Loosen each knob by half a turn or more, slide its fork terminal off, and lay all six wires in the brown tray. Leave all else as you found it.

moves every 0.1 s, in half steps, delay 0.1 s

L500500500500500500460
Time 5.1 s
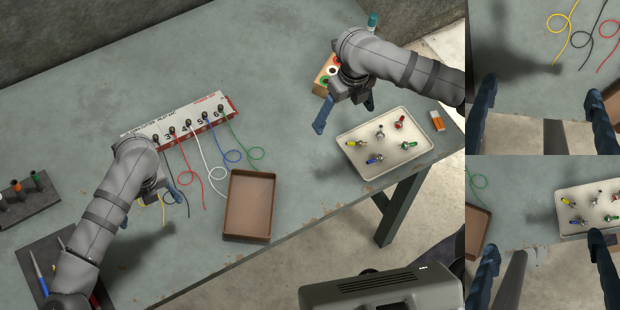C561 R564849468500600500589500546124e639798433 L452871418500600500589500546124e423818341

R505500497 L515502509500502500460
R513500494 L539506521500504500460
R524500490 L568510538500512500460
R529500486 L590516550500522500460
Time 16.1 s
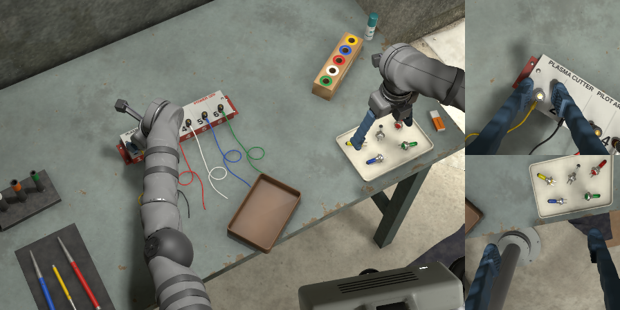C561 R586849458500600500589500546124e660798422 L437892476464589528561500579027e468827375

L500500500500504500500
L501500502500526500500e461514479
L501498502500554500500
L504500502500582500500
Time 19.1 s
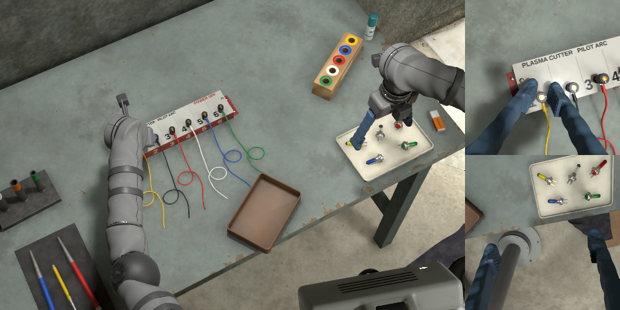C561 R586849458500600500589500546124e660798422 L439892477494589545599500513015e452832365

L494500499500410500500
L494500499500414500500
L496500498502422499500
L497500499503442501500
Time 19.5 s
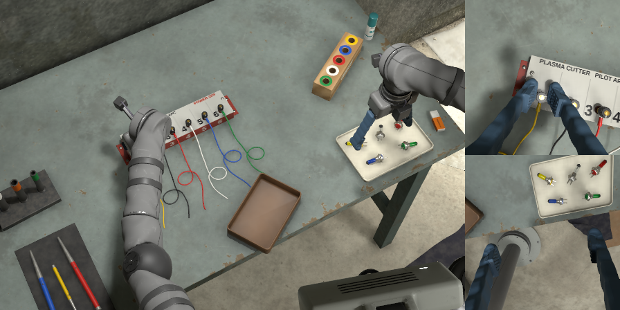C561 R586849457500600500589500546124e660798422 L437892476472589535579500561015e459830370

L499500498503466501500
hold
L501500502
hold
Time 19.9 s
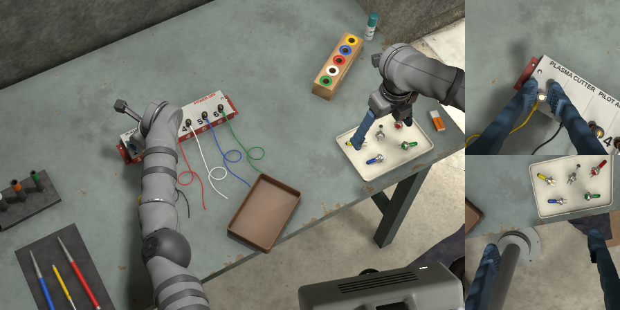C561 R586849458500600500589500546124e660798422 L437892476464589528561500579015e467826375

hold
hold
L501500502500500500512
hold
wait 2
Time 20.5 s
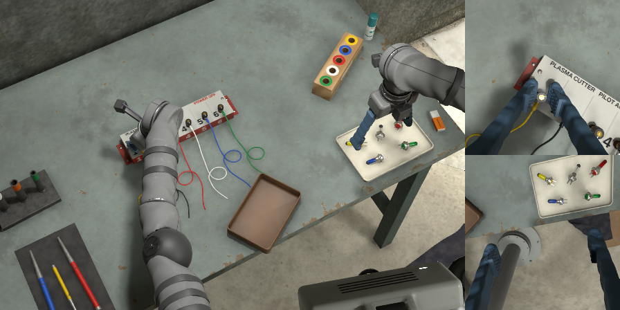C561 R586849458500600500589500546124e660798422 L437892476464589528561500579015e468826375

hold
hold
L500500500499504498500
L501500502499526498500
L502498503500554500500
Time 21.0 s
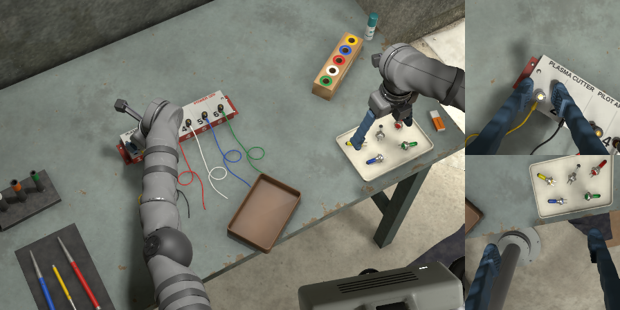C561 R586849458500600500589500546124e660798422 L437892476464589528562500578027e468826375

L504500502500582500500
L506500501500602500500e413530444
L508500502500612500500
L508500502502616499500
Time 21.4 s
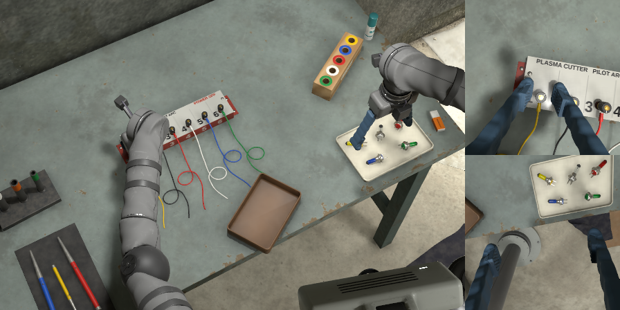C561 R586849458500600500589500546124e660798422 L438892477480589540591501542027e457831368

L508500502501608497500
L506500501502592499500
L506500501502562499500
L504500500
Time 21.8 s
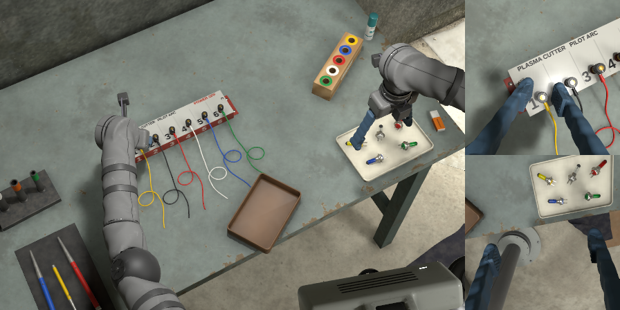C561 R586849458500600500589500546124e660798422 L439892477507589545599500484027e452830366

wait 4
L500500500500500500473
hold
hold
hold
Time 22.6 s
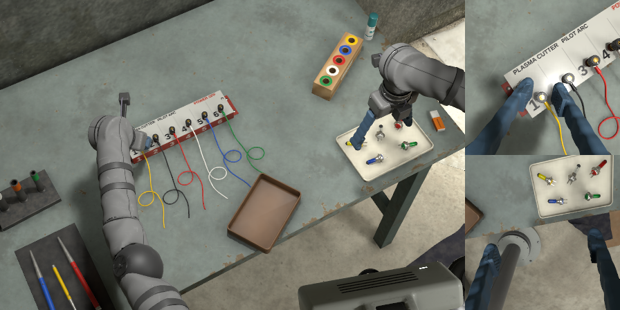C561 R586849458500600500589500546124e660798422 L439892477511589544597500476027e454828368

hold
hold
L498500501500488500500
L497500502500470500500
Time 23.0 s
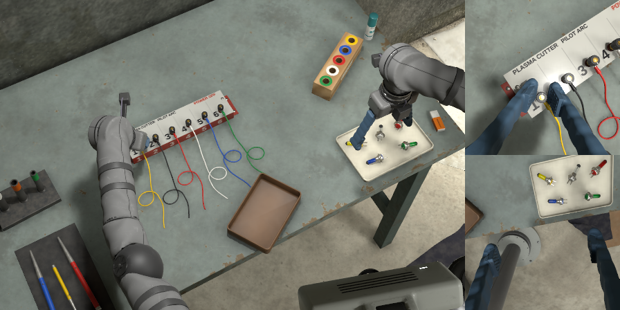C561 R586849458500600500589500546124e660798422 L439892477511589544597500476015e454828368

L494500501500446500500
L493500500500428500500
L493500500500416500500
L493500500500412500500
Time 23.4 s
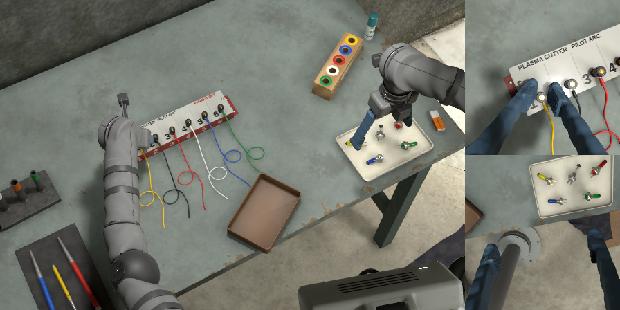C561 R586849458500600500589500546124e660798422 L439892477500589545600500501015e452831365

L494500499500410500500
L493500497500410500500
L495500496501414502500
L496500498501422502500
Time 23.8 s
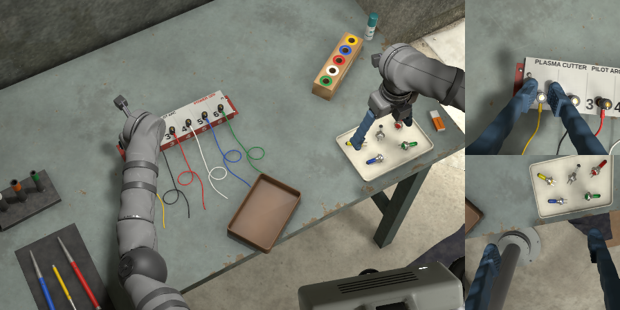C561 R586849458500600500589500546124e660798422 L438892477477589539586500550015e457831368

L496500498500440500500
hold
L500500500
L501500502502496499500
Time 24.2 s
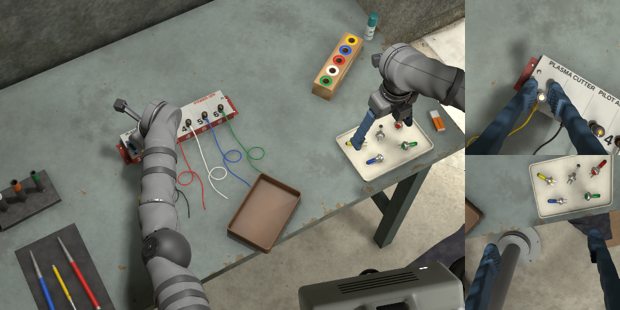C561 R586849458500600500589500546124e660798422 L437892476464589528562501578015e468826375

hold
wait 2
L501500502502500499510
hold
hold
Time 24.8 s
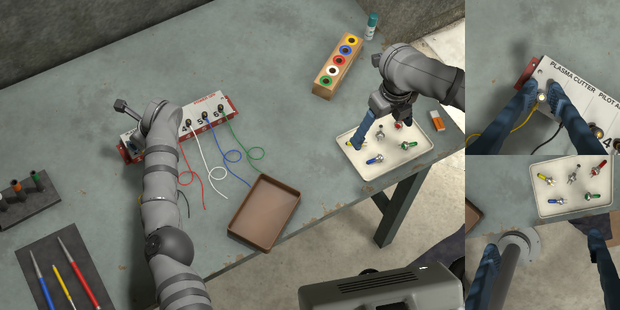C561 R586849458500600500589500546124e660798422 L437892476464589527561500580015e469825376

hold
hold
L500502500500500500500
L502500499500504500500
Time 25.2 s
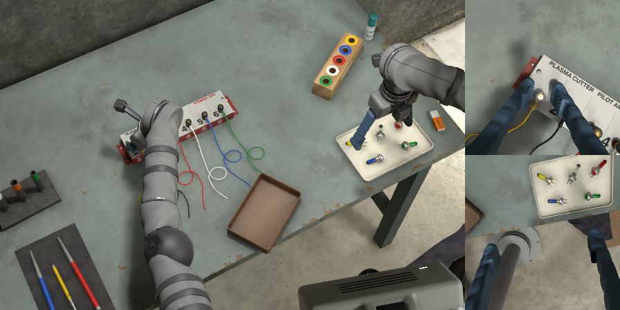C561 R586849458500600500589500546124e660798422 L437892476464589528561500579025e469826376

L509500492496524498500
L515500483494546494500e429534457
L518508472490562492500e418538448
L519514469489566490500
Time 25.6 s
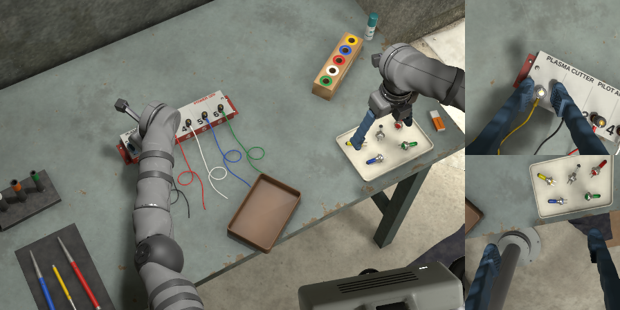C561 R586849458500600500589500546124e660798422 L439892475470590531572500569025e464829372

L515522472487550491500
L509522480487528491500
L505518490
L504508495495502496500
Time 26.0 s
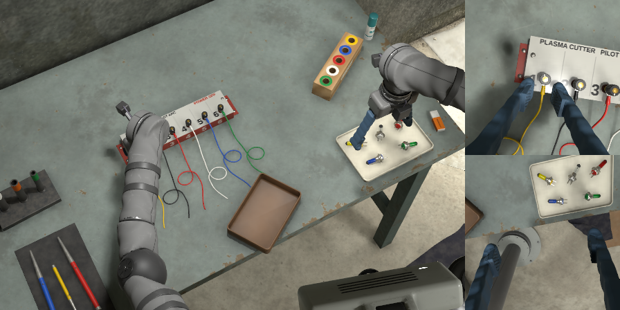C561 R586849458500600500589500546124e660798422 L441895471482593531588500548025e455833367

hold
hold
L500502500
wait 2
L500502500500500500490
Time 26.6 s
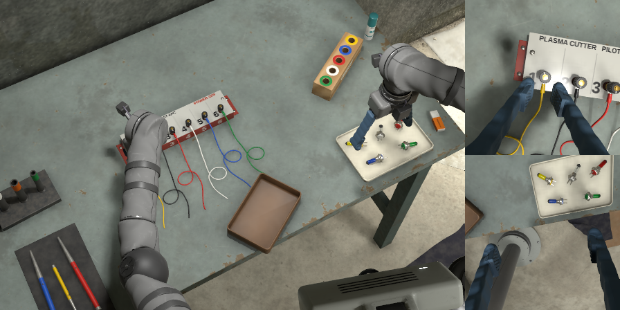C561 R586849458500600500589500546124e660798422 L441896470484594530588500548025e456832367

L500502500500500500490
L500502500500500500490
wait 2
L500500500500500500485
hold
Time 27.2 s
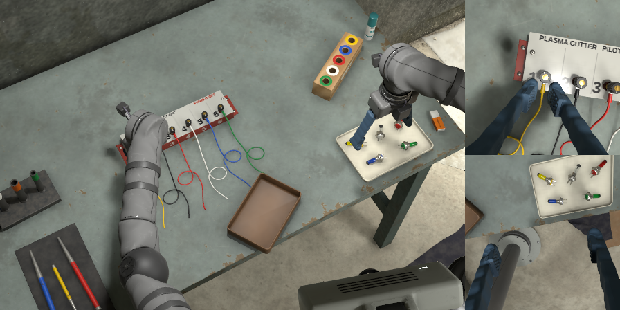C561 R586849458500600500589500546124e660798422 L441896470484594530588500548015e456832367

hold
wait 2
L502500499
L505500492
L508500483
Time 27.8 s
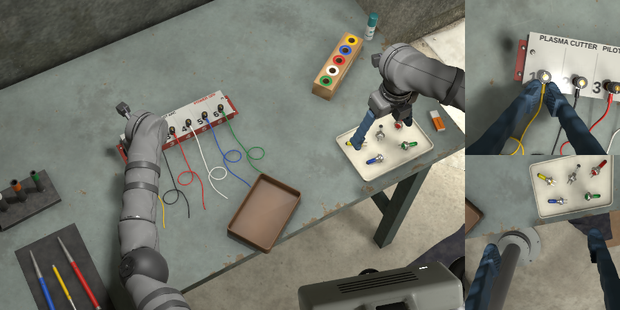C561 R586849458500600500589500546124e660798422 L441896470484594530588500548004e456832367

L515500474
L516494469
L517488466
L516472469497504499500
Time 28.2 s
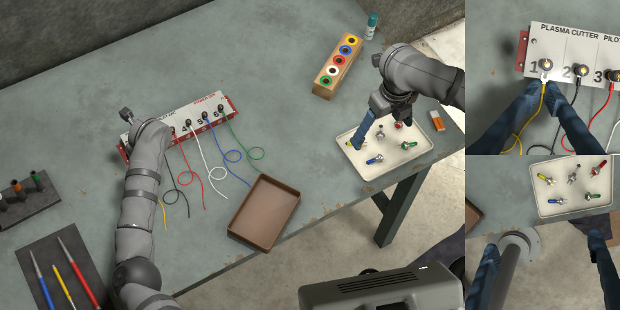C561 R586849458500600500589500546124e660798422 L444896466483594530588500548004e452836363

L512450478496510500500
L511422484491518501500
L509398485488524503500
L513380483483530503500
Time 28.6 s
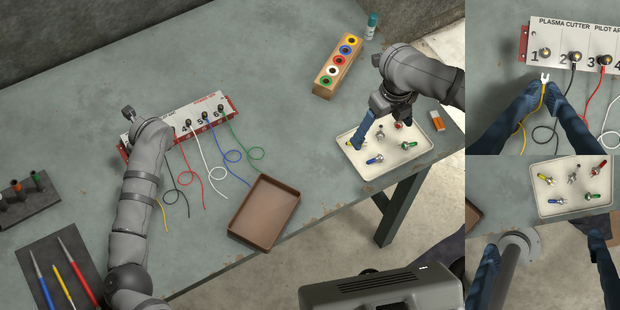C561 R586849458500600500589500546124e660798422 L446887462485594529591502542004e448836360

L515372479483532503500
L523368476483534503500e490424522
L530370472483534503500
L542374469483534503500
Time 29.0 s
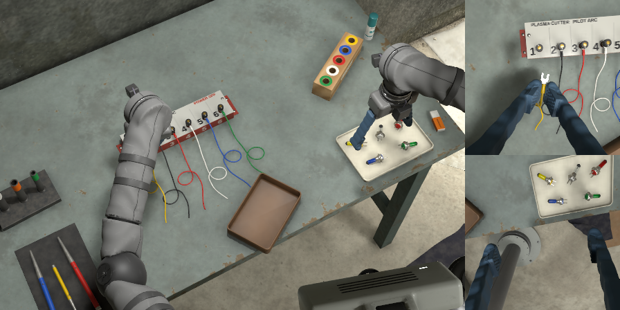C561 R586849458500600500589500546124e660798422 L449865459488596524597506524004e446826363

L558382464484534501500
L575396458484534501500
L592412454484534501500
L606430450486534500500
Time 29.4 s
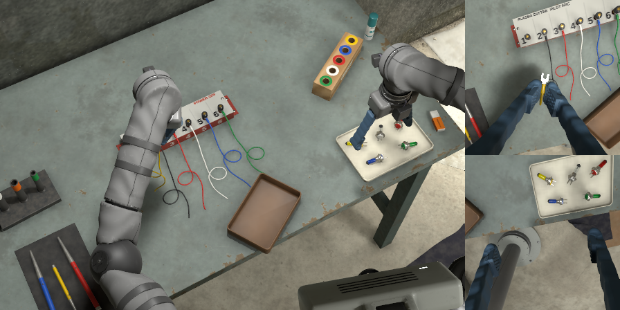C561 R586849458500600500589500546124e660798422 L459846452490598518600509504004e445815366

L616446449485534498500
L623460447485534498500e512438511
L625472448483536496500e519442516
L628480448485536495500
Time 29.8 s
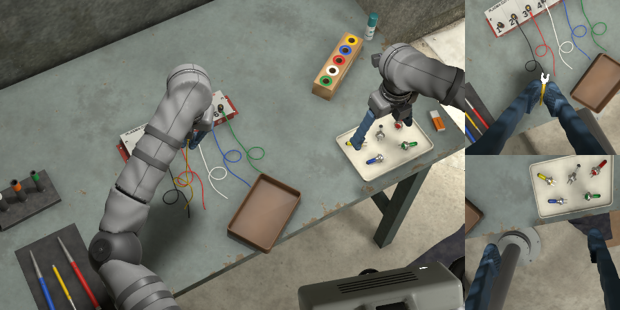C561 R586849458500600500589500546124e660798422 L478837444493599512598509484004e446805367

L631488449485534495500
L629496450485534495500
L627504451488534496500e547488527
L616508456490532495500e544492525
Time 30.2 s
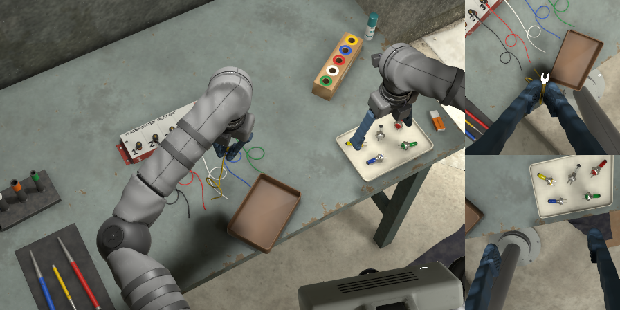C561 R586849458500600500589500546124e660798422 L499835436497600505593505464004e451798371

L599514462490528495500e538490519
L572512472492520495500
L542508483495512496500
hold
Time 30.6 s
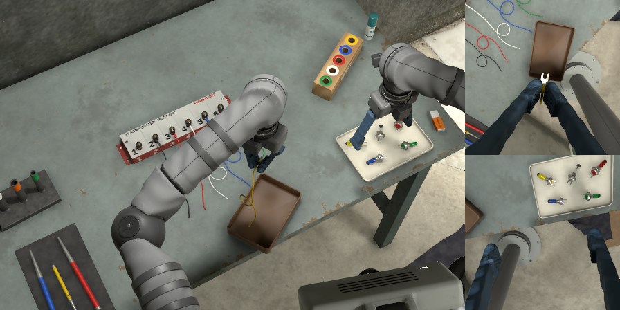C561 R586849458500600500589500546124e660798422 L515837430499600500587501450004e457796374

hold
hold
hold
hold
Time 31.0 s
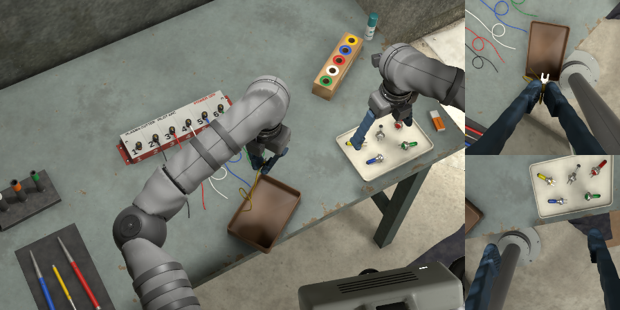C561 R586849458500600500589500546124e660798422 L516837430500600500586500449004e458796375

hold
L500530500
L501560502
L504594502
